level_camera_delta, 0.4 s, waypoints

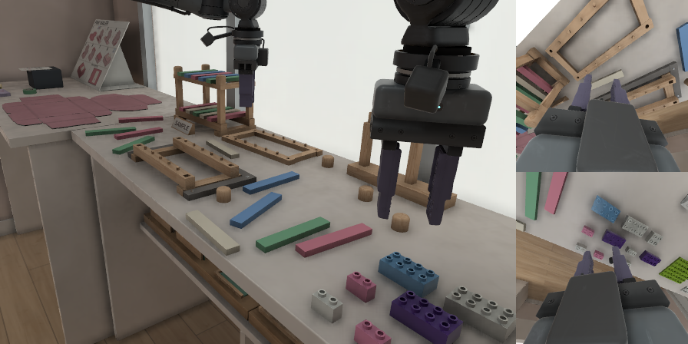R 158 180 372, 0 100 0, 97 0 -24, 38. L -21 186 933, 0 100 0, -9 0 -100, 38. Base. Camera 308, 1 36 93, 100 -2 0

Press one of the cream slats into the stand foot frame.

R389548578500452500500 L472534495499550500500 B500500500
